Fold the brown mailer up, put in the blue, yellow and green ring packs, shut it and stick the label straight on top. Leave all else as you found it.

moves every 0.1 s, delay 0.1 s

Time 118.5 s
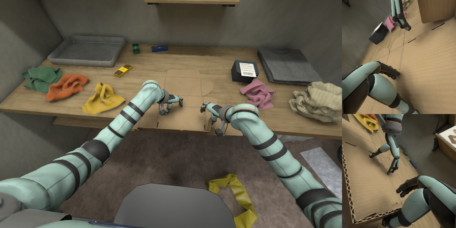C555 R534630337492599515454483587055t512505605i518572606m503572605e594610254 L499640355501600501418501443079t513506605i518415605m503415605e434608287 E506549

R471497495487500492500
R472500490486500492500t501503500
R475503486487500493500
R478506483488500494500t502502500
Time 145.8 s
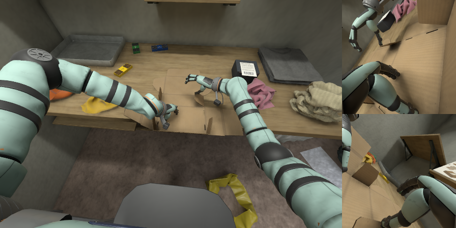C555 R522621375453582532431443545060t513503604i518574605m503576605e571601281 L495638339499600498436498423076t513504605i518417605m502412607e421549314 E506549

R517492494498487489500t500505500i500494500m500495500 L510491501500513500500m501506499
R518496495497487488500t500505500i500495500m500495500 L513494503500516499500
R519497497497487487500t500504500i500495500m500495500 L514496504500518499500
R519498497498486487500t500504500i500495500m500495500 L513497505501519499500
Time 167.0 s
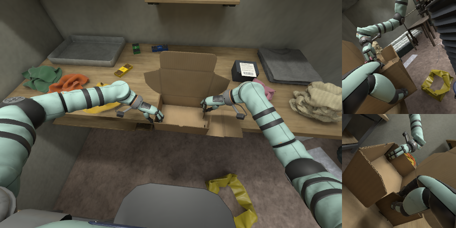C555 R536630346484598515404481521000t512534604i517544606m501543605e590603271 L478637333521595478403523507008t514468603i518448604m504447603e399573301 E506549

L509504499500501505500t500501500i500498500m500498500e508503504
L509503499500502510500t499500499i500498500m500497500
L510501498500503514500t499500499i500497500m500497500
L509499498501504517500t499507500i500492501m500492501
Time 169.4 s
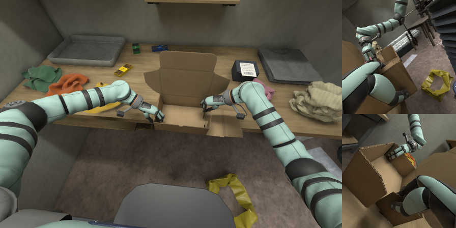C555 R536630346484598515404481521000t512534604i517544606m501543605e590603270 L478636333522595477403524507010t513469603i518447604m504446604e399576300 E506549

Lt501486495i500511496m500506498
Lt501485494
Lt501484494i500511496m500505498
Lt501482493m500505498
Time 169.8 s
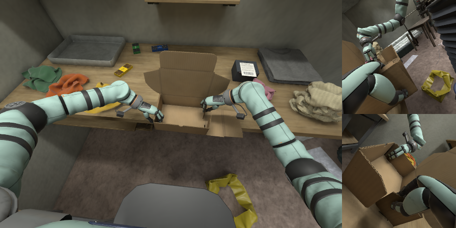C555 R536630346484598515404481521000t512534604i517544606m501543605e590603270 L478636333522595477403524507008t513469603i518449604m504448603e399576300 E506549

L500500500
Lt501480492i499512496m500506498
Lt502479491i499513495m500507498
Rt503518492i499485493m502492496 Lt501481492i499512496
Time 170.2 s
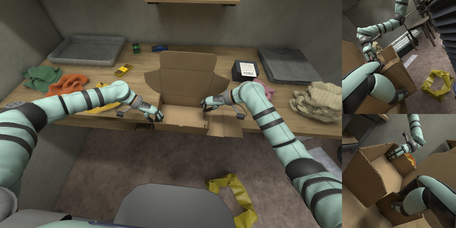C555 R536630346484598515404481521000t512534604i517544606m501543605e590603270 L478637333522595477403524507006t513468603i518450604m503449603e399575300 E506549

R501509500t501505498i500496498m501498499 L501499500500501504500t501484493i500509496m501505498
R502507500t500499500i500501500m500501500 L502499500501502508500t500487495i500507498m501504499e506487509
R503502499t500498500i501501500m500501500 L503500500501502510500t500489496m500503499
R504493498t500498500i500501500m500502500 L503499499501502511500t500491497i499506498
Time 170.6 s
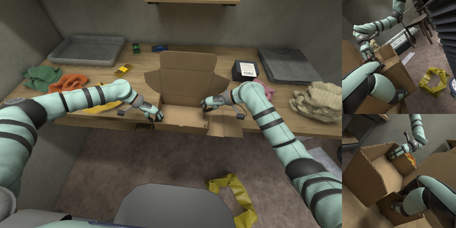C555 R536631346484598514404481521000t512534604i517545606m501544605e590603270 L478637333515596478402518509005t513467603i518450604m504450604e400572301 E506549

R504486496t500498500i500502500 L503499498501502511500i499506498
R503480495t500494500i500508500m500508500 L502500497501502510500t500493498i499505498
R502474493t501488500i500512499m500511499 L501500498501502506500t500491497i500506498
R500468491501501501500i500512500m501511500
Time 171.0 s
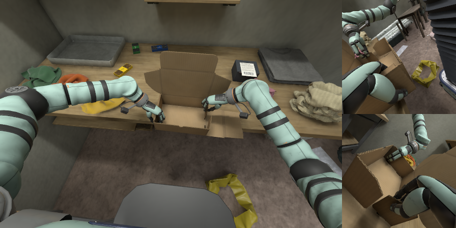C555 R537626344484598514404481522005t512530604i517548606m501547605e592601269 L478637333500598479401502512006t513468603i517450604m503450604e403567305 E506549

R495464487502503504500t501493500i500508499m502508500 Li500505499
R489462482503504508500i500503500e506503491
R483464478505506512500
R478470476507508514500
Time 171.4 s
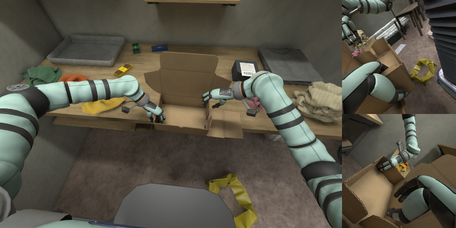C555 R535611339479596518406475525026t513520604i518559605m502558605e597599267 L478637333498598480401500513006t513468604i517451604m503450604e404567305 E506549

R476482474508508515500m501500500
R475495474508508515500
R474509474508508515500
R473519474509508515500e458538444
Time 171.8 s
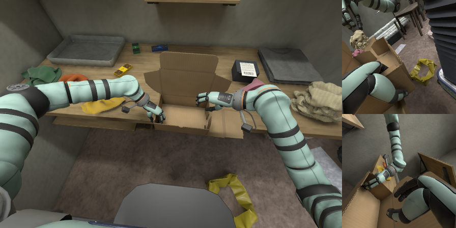C555 R523603327461585534420450532026t513520604i518559605m504559605e590614249 L478637333498598480401500513006t513468604i517451604m503450604e404567305 E506549

R472525475508508515500e452533439
R471527476507508515500e452522440
R469528479506508514500e464511449
R467529482504508514500e485503463
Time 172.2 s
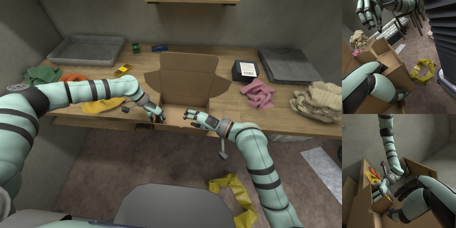C555 R512612318449572547435432534026t513520604i517559605m504559605e574623229 L478637333498598480401500513006t513468604i517450605m503450604e404567305 E506549

R466530484503508515500e494500476 L500501499
R467529488502507514500 L500503499
R471524495501505510500 L500504499
R477520502501504506500 L500504500
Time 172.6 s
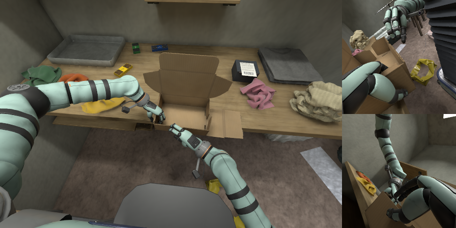C555 R495626312441556558458417537026t513520604i517559605m504559605e568624218 L478637333498598480401500513005t513468604i517451604m503450604e404567306 E506549

R483515510500502503500
R487509515500501501500 Lt498491497
R494504513
R500501509e502500511
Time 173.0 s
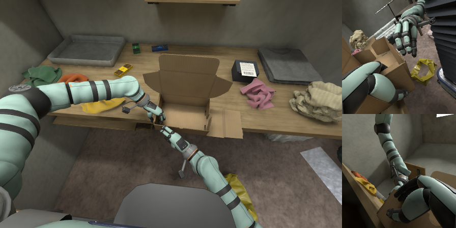C555 R488631316440553560463415538026t513520604i517559605m504559605e561625220 L479637333498598480401500513005t513468604i517451604m503450604e404567306 E506549

R502499507e508500512
R502499507e507500511
R502500507e505500510 L500503498
R501499507m499501501e502500508
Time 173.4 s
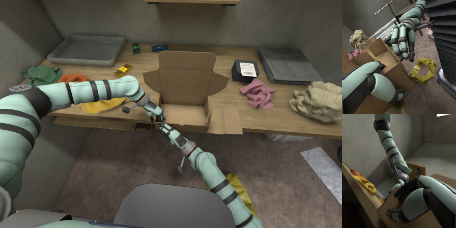C555 R488632319440553560463415538026t513520604i517559605m504558605e562625224 L478637333498598480401500513005t512468603i517450605m503450604e404567306 E506549

hold
R500499502m498504501
hold
Rm498505501
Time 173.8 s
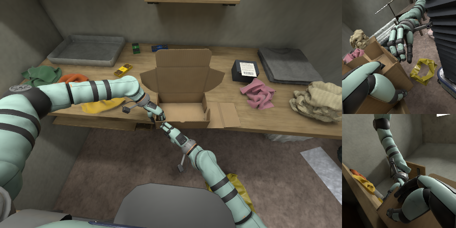C555 R488632321440553560463415538025t513520604i517559605m504556605e562625225 L479638333498598480401500512005t511468603i517450605m503450604e404567306 E506549

hold
Rm499506502
R500499501500499500500m499506502 L499502497499500501500
R499501498500494500500m499507502 L499502498499498501500
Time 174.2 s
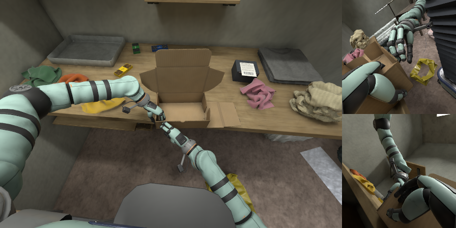C555 R488632321440553560463415538025t513520604i517559605m503556605e562625225 L479638333498598480401500512005t511468603i517449605m503450604e404567306 E506549

R497502495499489500500 L500502499500497500500t501492498
R495501495499490500500 L501503499500496500500
R494500497500494500500m500502500 L501502500500495500500
R493499500500497500500m501498499 L501502500500495500500
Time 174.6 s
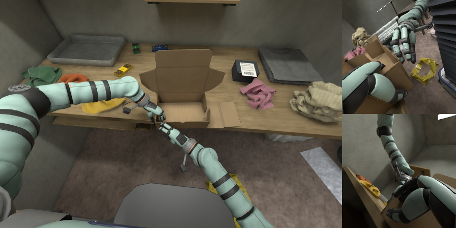C555 R486633319434553553459415533028t513520604i517559605m502563607e565625228 L479638333498598479400500508005t512468604i517450605m503451604e404567305 E506549

R493499503m501496499 L501503500500495500500
R496499505m501496499 L501503501500496500500
R499499506 L501503501499496500500t500490496m501501500
R501499506
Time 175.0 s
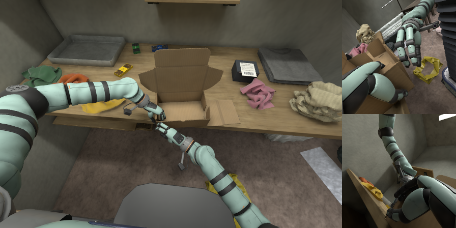C555 R484633320432553551458415532027t513520604i517559605m503560606e563625231 L479638334500598480400500501005t512468604i517450605m503451604e403567305 E506549

R501499506
R500499507
R500499507
hold
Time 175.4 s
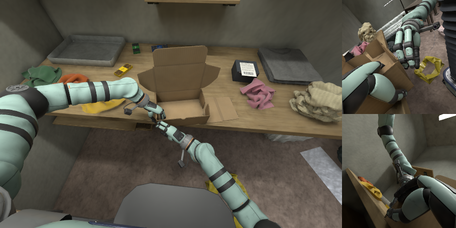C555 R484633323432553551458415532025t513520604i517559605m504557605e562625233 L479638335500598479400500499005t512468603i517450605m504450604e403567305 E506549

Rm499504501
Lt502491497
Rm498505502
Rm498506502
hold
Rm497506502 Lt502494498i500504499
L500504498t501498500i500501500m500501500
Rm497507501 L501505499500500500500t500501500i500499500m500499500
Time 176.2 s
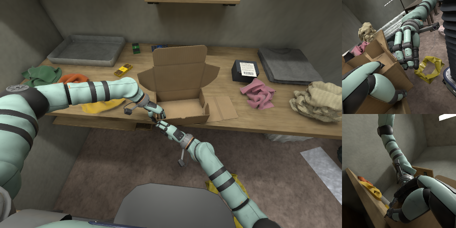C555 R484633323432553551458415531025t513520604i517559605m504557605e562625234 L479638335500598479400500499005t511468603i517450605m504450604e403567305 E506549

Lt500499500i500500499m500499500
R500499502 Lt500499500i500501500
R500499502 Lt500498499i500501500
R501499502 Lm500501500
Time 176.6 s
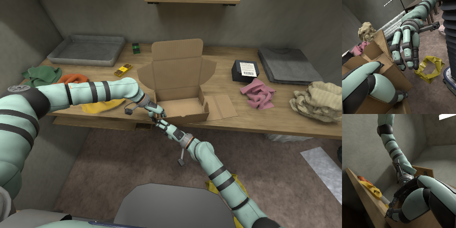C555 R484633324432553551458415532027t513520604i517559605m502560605e562625234 L480638335500598480400500499008t511470604i517449605m504449604e404567305 E506549

R501499502 Lt500497499
R501499502
R501499502m500502501
R501499502 Lt500496499i500502499
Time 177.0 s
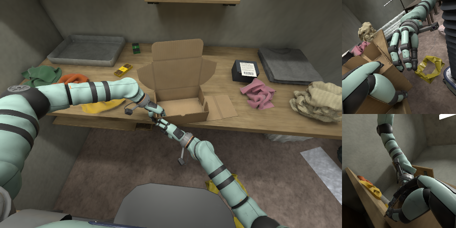C555 R484633325432553551458415532027t513520604i517559605m502561605e562625235 L480638335500598480400500499008t511470604i517449605m504450604e404567305 E506549

R501499502m501501501
hold
Lt500495499
Rm500501500 Li500502500
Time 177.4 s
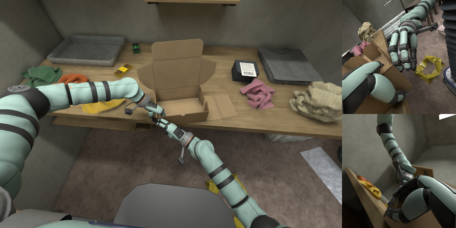C555 R484633325432553551458415532027t513520604i517559605m504560605e562625235 L480639335500598480400500499007t511469604i517449605m504450604e404567305 E506549

Rm499501500
Lt500495498
Rt500499500i500501500 Lt502500500i501499500m499501501
Lt502501500i501498500m499503501
hold
Lt501499500i500501500m500499500
Lt501494498i500503499m500500499
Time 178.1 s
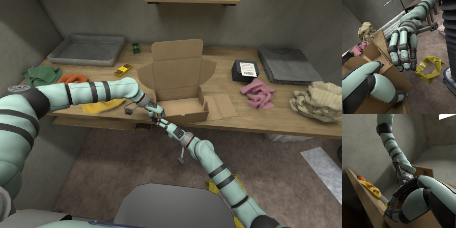C555 R484633325432553551458415532028t513519604i518559605m504560605e562625235 L480639335500598480400500499009t512471604i518448605m503451605e404567305 E506549

Lt501490497i499506498m501501498
Li499506498m500503498
Lt500491497
R501499498
R504497492
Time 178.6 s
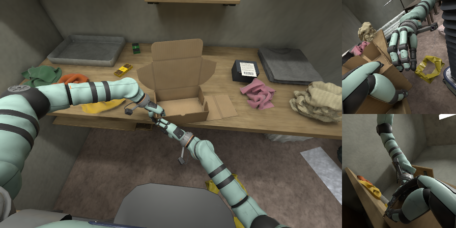C555 R484633325432553551458415532028t513519604i518560605m504560605e562625235 L480639335500598480400500499006t513469604i517450604m503451604e404567305 E506549

R509494488500499499500
R518487493501496498500m500499500
R527481502502493496500e541490518
R536477511503491494500e549483529
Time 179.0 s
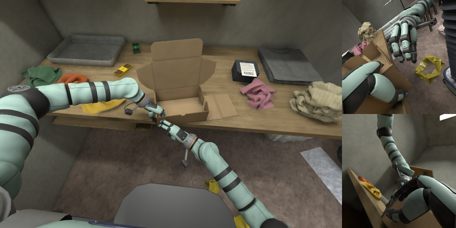C555 R488630322432554550456416531028t513519604i518560605m503561606e569624234 L480639335500598480400500499005t512469604i517450604m503451604e404567305 E506549

R542473516503488493500
R544471518503487493500
R543471520504488493500
R540475525503490492500
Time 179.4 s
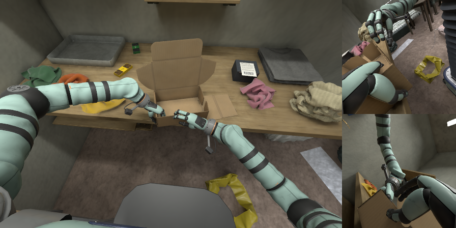C555 R508618329430560540441421517028t513519604i518560605m503560605e593611250 L479639335500598480400500499005t512469604i517450604m503451604e403567305 E506549

R535480530501492490500
R530485536500494488500 Lt499491497m501502500
R525491541500497486500
R520495543499499485500e500467541
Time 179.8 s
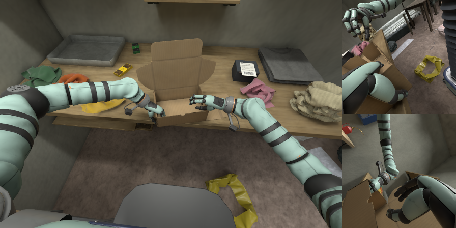C555 R521611341435568533430429508028t513519604i518560605m503560605e599602262 L479639335500598480400500499005t512469604i517450604m503451604e403567305 E506549

R516497541498499484500e495466541
R512499534497497484500e491468537
R509499526496496484500
R508498518495494484500
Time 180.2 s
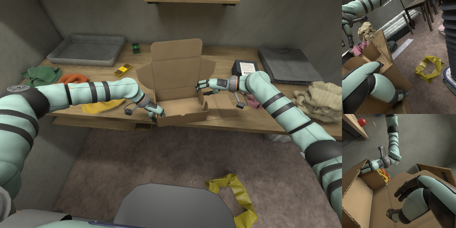C555 R529611358451582529415447507028t513519604i518560605m503560605e597588279 L479639335500598480400500499005t512469604i517450604m504451605e403567305 E506549

R506498512494492484500
R504499509493492484500
R503501508493493485500
R503506506495494488500
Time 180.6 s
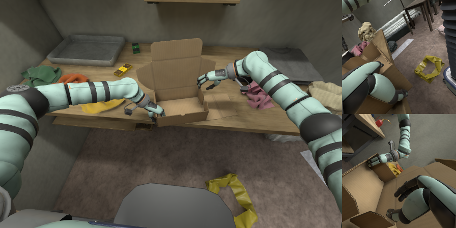C555 R533612364469594516405469500028t513519604i518560605m503560605e590576291 L479638335500598480400500499005t512469604i517450604m504451605e403567305 E506549

R502512503497496492500 Lt498491497i501504499
R501518501499498496500
R500524500
R500526500500500499500
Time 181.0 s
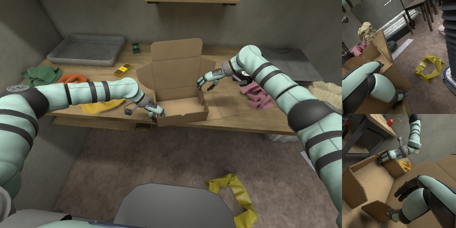C555 R534618366481598509402481495028t513519604i518560605m503560605e582572296 L480638335500598480400500499005t512469604i518450605m504451605e403567305 E506549

R499523499
R499512499
R500502499
hold
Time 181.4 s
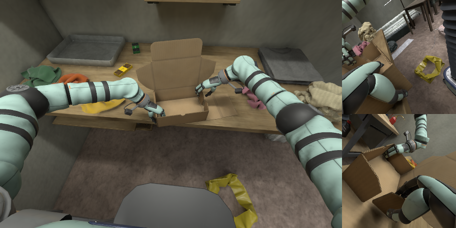C555 R534627367481598509402482495028t513519604i518560605m503560605e577575296 L479638335500598480400500499005t512469604i518450605m504451605e403567305 E506549

hold
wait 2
R499498498
R499497498
hold
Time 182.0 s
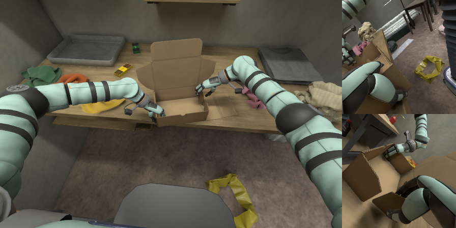C555 R534627367481598509402482495028t513519604i518560605m503560605e577576296 L479638335500598480400500499005t512469604i518450605m504451605e403567305 E506549

hold
Rt500499501i500499500m501499500
Rt500503501i500494500m501494500
hold
Rt500505500i500494500m500494500
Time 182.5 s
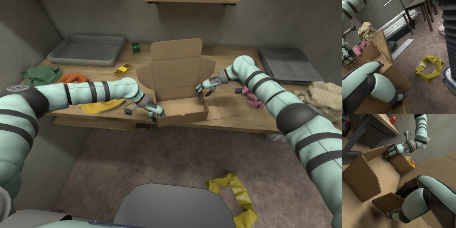C555 R534627366481598509402482495025t513519605i518557606m504557606e578576296 L479638335500598480400500499005t512469604i518450605m504451605e403567305 E506549

Rt500506500i500494500m500494500
Rt500505500i500494500m500494500
Rt500505500i500494500m500494500
Rt500506500i500494500m500494500
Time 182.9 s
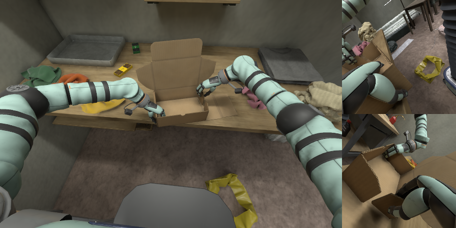C555 R534627366481598509402482495012t513525605i518550606m504550606e578576296 L479638335500598480400500499005t512469604i518450605m504451605e403567305 E506549

Rt500506500i500494500m500494500
Rt500506500i500494500m500494500
Rt500502499i500497499m500498499
Rt501512495i499492496m500495496
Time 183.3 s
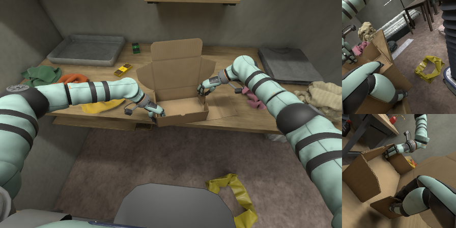C555 R534627366481598509402482495002t513530605i518544606m504545607e578576296 L479638335500598480400500499005t512469604i518450605m504451605e403567305 E506549

Rt502522490i499487493m500492494
Rt504529486i499486491m500490494
hold
Rt505529486i500486492m501490495
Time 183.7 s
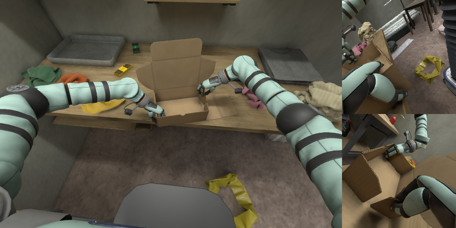C555 R534627366481598509402482495000t511531604i516540605m502545605e578576296 L479638335500598480400500499005t512469604i518450605m504451605e403567305 E506549

Rt505527487m502489495
Rm502488494
hold
hold
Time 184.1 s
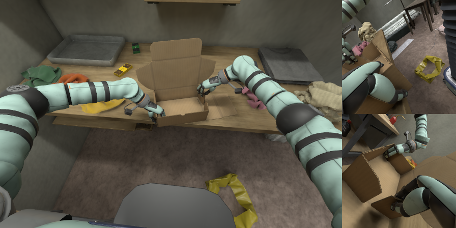C555 R534627366481598509402482495000t511533604i517541605m501545606e578576296 L479638335500598480400500498005t512469604i518450605m504451605e403567305 E506549

R501498499
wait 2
R501499498
R501500496
R501502494m503487493
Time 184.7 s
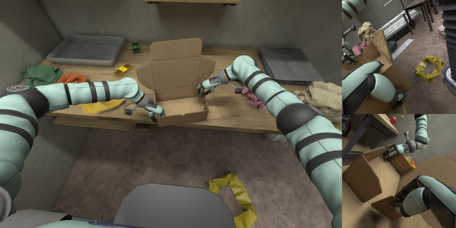C555 R534627366481598509402482494000t511533604i517541605m501545606e578576296 L480638335500598480400500498005t512469604i518450605m504451605e403567305 E506549

R501503494
R501503495
R500504496i499483491m497490494
R500505497
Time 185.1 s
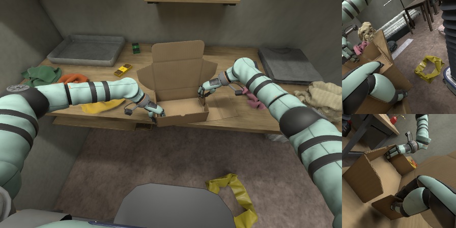C555 R534628365481598509402482495000t512533604i517541605m508544605e580577295 L479638335500598480400499499005t512469604i518450605m504451605e403567305 E506549

R500506498
hold
hold
Rt507526487m503488494
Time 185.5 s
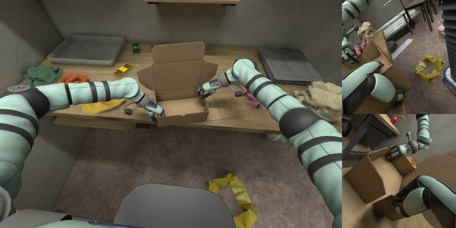C555 R534629364481598510402482495000t511533604i517541605m501544605e580578295 L480638335500598480400499499005t511469604i518450605m504451605e404567306 E506549

hold
hold
R500504500i499483491m497489495
hold
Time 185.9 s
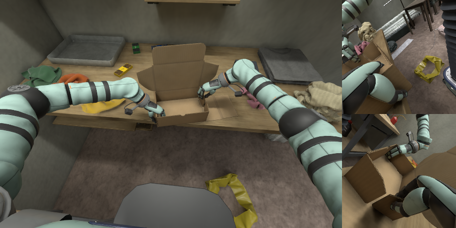C555 R534629364481598510402482495000t513533604i517541605m508544605e580578295 L479638335500598480400499499005t511469604i518450605m504451605e404567305 E506549

hold
L499504499500500496500
L499506499501500492500
L499508500501500489500
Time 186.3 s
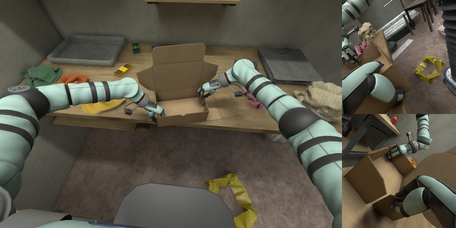C555 R534629365481598510402482495000t512533604i518541605m502545606e580578295 L480638335502598480400502499006t511469604i518450605m504452605e403568305 E506549

L498509500501500487500t502490497i499504499
L497510500500499490500
Rt506525488m503487493 L497511500499499494500
L497512499
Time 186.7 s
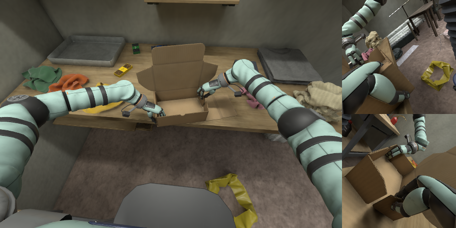C555 R534629365481598510402481494000t511533604i518541605m501545606e579578296 L480638336513598482401513500009t514474605i518451605m504452605e401573303 E506549

hold
L496513499
hold
hold
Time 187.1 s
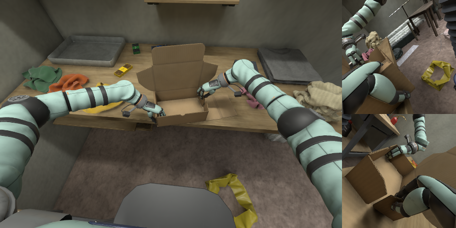C555 R534629365481598510402481494000t511533604i517541605m501545606e579578296 L480639337513598483401513500009t515474605i517452604m504453604e401573303 E506549

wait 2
L495511498t499483494i500505498m500501499
L494509498t501475490i499510496m500504498
L494507498t502470487i499513494m500506497
L494505498t502471487
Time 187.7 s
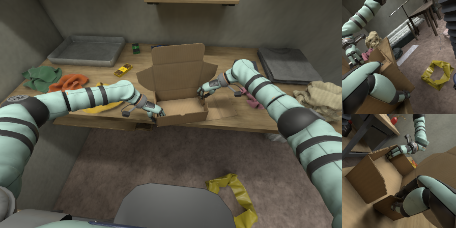C555 R534629365481598510402481494000t511533604i517541605m501545606e579578296 L480638336512598483401513500005t515472605i517454604m504455603e400572303 E506549

L493504498i500512494
Rt508525488m503486492 L493502497
hold
Lt502472486
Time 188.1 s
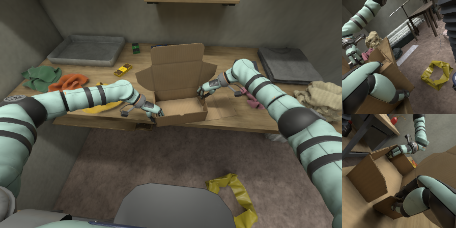C555 R534629365481598509402481494000t511533604i517541605m502545606e579578295 L479638336513598483401513500004t514471605i517454604m504455603e399572301 E506549

hold
hold
hold
L497505498499499497500
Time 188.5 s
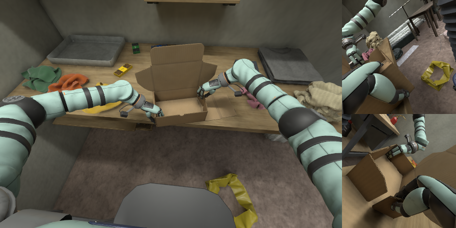C555 R534629365481598510402481494000t511533604i518541605m504545606e579578295 L479638335513598482401513500004t514471604i518454604m504455603e399572301 E506549

L497508498498499498500
L497510497498499500500
L497512497498499501500
L498513497497500500500
